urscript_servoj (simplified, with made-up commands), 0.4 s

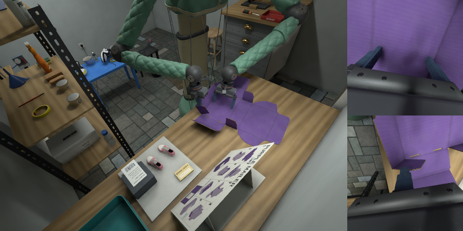R joints 9 51 -32 113 46 -82 -81, 594 -353 95, 12 7 -99, 86 49 14, 0. L joints 57 12 -102 90 50 -63 28, 605 -189 16, 10 -18 -98, -87 -49 0, 109. Torso joints 931. Base. Camera 1234 -705 860, -63 18 -76, 41 90 -13
right: servoj([0.1518, 0.8893, -0.5579, 1.9802, 0.7963, -1.4272, -1.4216])
right: rq_move(255)
left: servoj([0.9969, 0.2121, -1.7724, 1.5683, 0.8811, -1.0974, 0.4849])
left: rq_move(2)
set_torso([0.931])
set_base([0.000, 0.000, 0.0000])

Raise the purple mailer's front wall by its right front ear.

right: servoj([0.2453, 0.8020, -0.6030, 1.8854, 0.7731, -1.4529, -1.4405])
left: servoj([0.9859, 0.2072, -1.7780, 1.5508, 0.8726, -1.0835, 0.4827])
left: rq_move(1)
set_torso([0.929])
set_base([0.000, 0.000, 0.0003])
